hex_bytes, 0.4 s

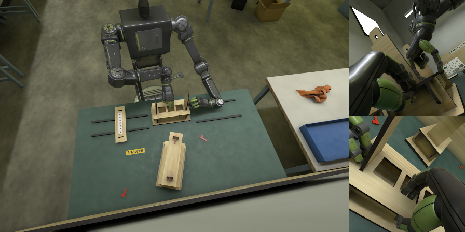R 9 968 586, -1 100 -5, 19 -5 -98, 36, tips 15 21 124, 24 72 126, 6 71 125, -10 43 56, -22 42 51. L 134 971 578, -89 42 -16, 42 91 7, 6, tips 15 -36 125, 24 -56 126, 6 -57 125, -10 -42 56, -22 -41 51. Base. Camera 1050, 4 89 45, 100 -4 0

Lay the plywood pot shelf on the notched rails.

7F88227688008008006197FF7848028008958038018A08048057E98547F97F68257FF83273F8128037FBB6E7FE8AE80180473F7F480274E80280280A832802806839800800800
